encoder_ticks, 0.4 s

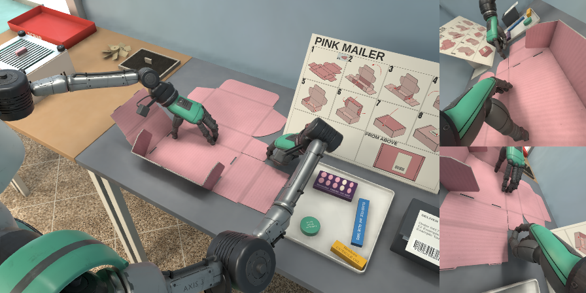R joints 65 25 -22 51 63 -83 -60, 655 -264 12, -2 -4 -100, 49 87 -4, 0, tips 33 78 95, 23 106 122, 5 40 64, -10 38 59, -22 37 54. L joints 93 22 -95 61 114 -48 -45, 629 15 15, 2 -2 -100, -31 95 -3, 96, tips 16 11 123, 21 -105 124, 4 -105 125, -13 -107 122, -28 -104 102. Torso joints 195. Base. Camera 30 -494 783, 57 40 -72, 53 -85 -5
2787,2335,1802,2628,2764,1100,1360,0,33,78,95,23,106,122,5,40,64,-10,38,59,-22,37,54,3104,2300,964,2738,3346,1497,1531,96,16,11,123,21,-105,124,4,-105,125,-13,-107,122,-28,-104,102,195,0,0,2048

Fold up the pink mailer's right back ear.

2709,2338,1895,2632,2870,1155,1261,0,33,79,94,33,119,117,5,40,64,-10,38,58,-22,37,54,3090,2286,960,2712,3350,1489,1517,96,16,7,124,22,-106,124,4,-106,127,-13,-107,121,-28,-105,102,194,0,0,2048
